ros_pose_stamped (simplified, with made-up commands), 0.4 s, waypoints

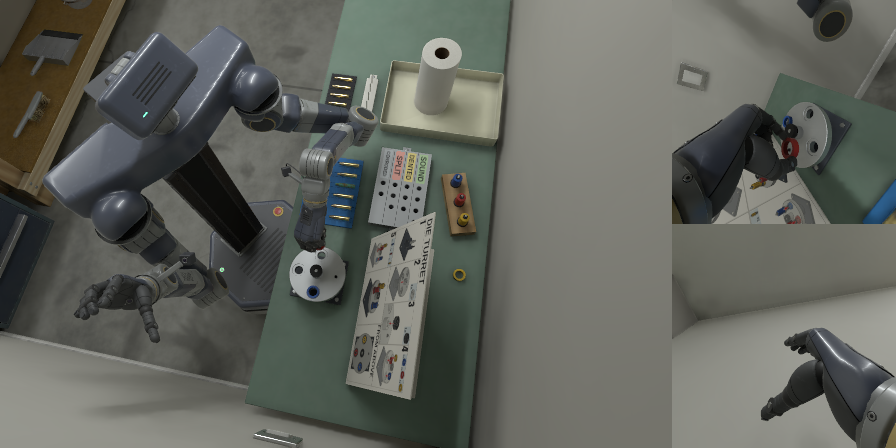R 350 -303 557, 82 -26 50, -52 -1 85, 96, tips 15 -12 123, 21 106 124, 4 106 125, -13 107 122, -28 104 102. L 380 67 149, 34 3 -94, -16 99 -3, 17, tips 15 -24 124, 15 -68 125, 7 -45 63, -10 -43 56, -22 -42 51. Base. Camera 700 -117 1271, -26 21 -94, 75 66 -6
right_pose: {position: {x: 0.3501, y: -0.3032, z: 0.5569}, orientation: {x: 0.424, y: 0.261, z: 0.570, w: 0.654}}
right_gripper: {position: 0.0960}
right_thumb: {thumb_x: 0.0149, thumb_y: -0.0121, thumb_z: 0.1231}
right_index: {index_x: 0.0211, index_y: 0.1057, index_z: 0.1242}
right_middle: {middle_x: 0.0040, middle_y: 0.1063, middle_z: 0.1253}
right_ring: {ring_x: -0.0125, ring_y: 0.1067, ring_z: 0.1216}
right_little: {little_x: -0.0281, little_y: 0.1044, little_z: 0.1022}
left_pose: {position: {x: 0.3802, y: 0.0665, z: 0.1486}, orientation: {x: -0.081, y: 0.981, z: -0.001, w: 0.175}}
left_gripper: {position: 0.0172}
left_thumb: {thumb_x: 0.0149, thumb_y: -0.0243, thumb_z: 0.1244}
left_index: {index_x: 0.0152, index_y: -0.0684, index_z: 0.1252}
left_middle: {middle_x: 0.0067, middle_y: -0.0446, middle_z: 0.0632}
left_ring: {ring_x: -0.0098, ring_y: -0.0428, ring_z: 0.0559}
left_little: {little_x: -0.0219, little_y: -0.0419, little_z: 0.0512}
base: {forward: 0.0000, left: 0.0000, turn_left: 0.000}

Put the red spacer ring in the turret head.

right_pose: {position: {x: 0.3503, y: -0.3038, z: 0.5567}, orientation: {x: 0.424, y: 0.261, z: 0.570, w: 0.653}}
right_thumb: {thumb_x: 0.0149, thumb_y: -0.0120, thumb_z: 0.1231}
right_ring: {ring_x: -0.0126, ring_y: 0.1067, ring_z: 0.1216}
left_pose: {position: {x: 0.3698, y: -0.0107, z: 0.1055}, orientation: {x: 0.028, y: 0.984, z: -0.023, w: 0.173}}
left_gripper: {position: 0.0017}
left_thumb: {thumb_x: 0.0159, thumb_y: -0.0405, thumb_z: 0.1204}
left_index: {index_x: 0.0176, index_y: -0.0524, index_z: 0.1213}
left_middle: {middle_x: 0.0067, middle_y: -0.0446, middle_z: 0.0631}
left_ring: {ring_x: -0.0099, ring_y: -0.0429, ring_z: 0.0556}
left_little: {little_x: -0.0216, little_y: -0.0419, little_z: 0.0513}
base: {forward: -0.0001, left: -0.0003, turn_left: 0.000}
